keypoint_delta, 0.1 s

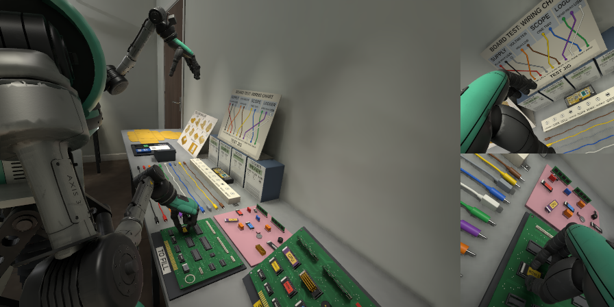R -108 454 574, 1 100 -1, 89 0 45, 3, tips 15 33 124, 16 57 125, 7 44 67, -9 40 60, -21 40 54. L -191 -21 930, 0 100 0, -82 0 -57, 96, tips 15 12 123, 21 -106 124, 4 -106 125, -13 -107 122, -28 -104 102. Base. Camera 478, 3 31 95, 100 -9 0

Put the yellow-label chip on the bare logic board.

R500504500504500501496500497t501505499i501496499m500500500r500500500l500500500 L501500501500501499500501499
